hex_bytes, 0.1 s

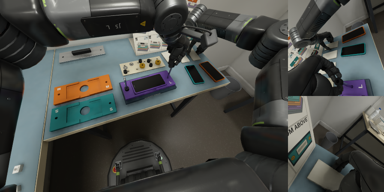R 334 387 540, 0 100 0, 98 0 22, 49, tips 15 11 124, 24 75 125, 7 76 125, -10 42 58, -22 41 52. L 134 276 313, 0 100 0, -70 0 -71, 13, tips 15 -32 124, 24 -61 126, 6 -59 125, -10 -42 59, -22 -41 53. Base. Camera 401, 4 87 49, 100 -4 0

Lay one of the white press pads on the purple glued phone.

800800800800800800A37800800800800800800800800800800800800800800800800800800800800800FF3800800800800800800800800800800800800800800800800800800
